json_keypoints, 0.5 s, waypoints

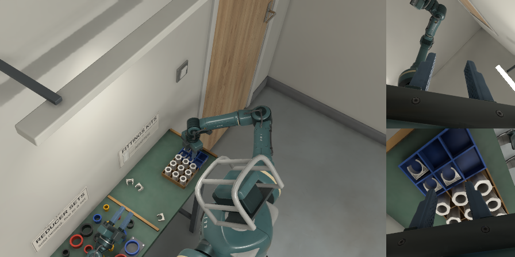R 436 -359 86, 0 -1 -100, -94 34 -1, 43. L 445 110 200, -1 -94 34, 47 29 83, 45. Base. Camera -111 683 1764, 29 -55 -78, -83 -55 8
{"right": {"points": [435.5, -357.8, 206.1, 465.5, -369.8, 86.3, 406.2, -348.3, 85.9]}, "left": {"points": [445.6, 222.6, 159.2, 460.1, 119.1, 226.5, 429.4, 100.1, 172.6]}, "base": [0.0, 0.0, 0.000]}

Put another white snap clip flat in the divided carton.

{"right": {"points": [465.3, -284.2, 202.2, 503.5, -295.7, 84.7, 441.3, -306.6, 82.6]}, "left": {"points": [445.6, 222.6, 159.3, 460.1, 119.0, 226.6, 429.4, 100.1, 172.7]}, "base": [-0.2, -0.1, 0.000]}
